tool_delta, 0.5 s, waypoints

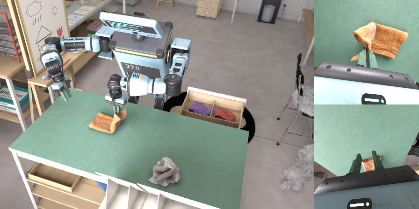R -495 1077 1388, 25 96 -8, 30 0 95, 32. L -191 1102 1291, 1 100 -1, -94 1 33, 6. Base. Camera 2019, 2 63 78, 100 -4 0

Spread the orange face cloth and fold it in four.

R500500500 L501538507499500501499
